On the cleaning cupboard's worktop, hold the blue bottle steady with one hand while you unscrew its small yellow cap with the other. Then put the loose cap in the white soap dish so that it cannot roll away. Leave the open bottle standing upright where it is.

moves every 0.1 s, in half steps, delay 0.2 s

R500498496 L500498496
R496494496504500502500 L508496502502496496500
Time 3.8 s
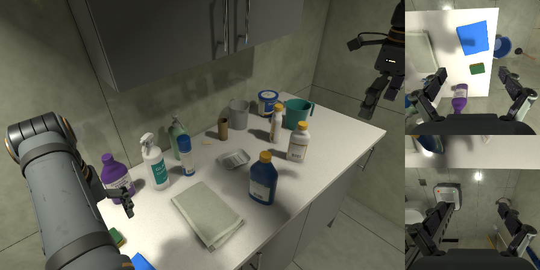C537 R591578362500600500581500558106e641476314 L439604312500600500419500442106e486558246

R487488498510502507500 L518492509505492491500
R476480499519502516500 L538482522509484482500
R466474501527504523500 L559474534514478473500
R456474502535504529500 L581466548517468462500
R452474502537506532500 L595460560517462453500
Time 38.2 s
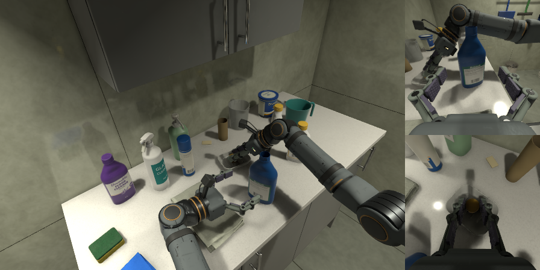C537 R516651412438571534549500587034e587618319 L517633359585509553553500415106e502622255

R500494496
R503486495
R503476495500500500524
R505454494
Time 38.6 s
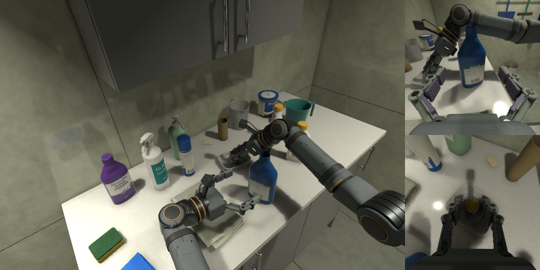C537 R516651412438571534549500587046e587619319 L517633359585509552553500415106e502622255

R508434493
R512410490
R513394488
R513388488
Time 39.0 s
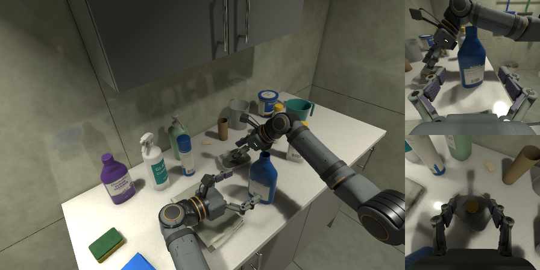C537 R517643411438571534549500587070e588618319 L517633359585509552553500415106e502622255

R512392490
R511406492
R508422493
R505446494
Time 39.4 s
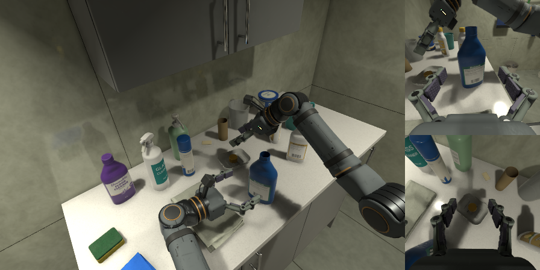C537 R519626410438571535549500587070e588615321 L517633359585509552553500415106e502622255

R503462495
hold
hold
hold
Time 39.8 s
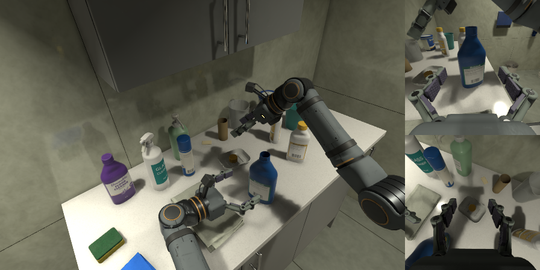C537 R520617409438571534549500587070e588611323 L517633359585509552553500415106e502622255

hold
hold
hold
hold
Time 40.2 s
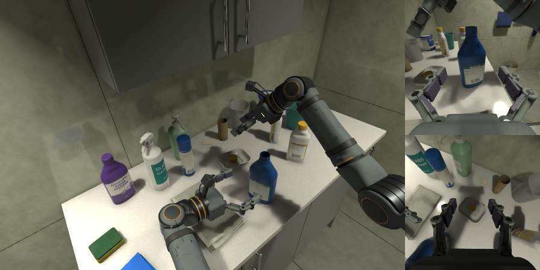C537 R520616409438571534549500587070e588611323 L517633359585509552553500415106e502622255

hold
hold
hold
hold
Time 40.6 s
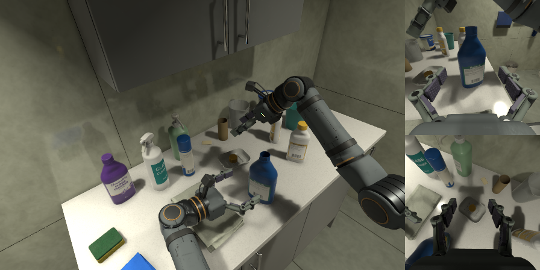C537 R520616409438571534549500587070e588611323 L517633359585509552553500415106e502622255

done
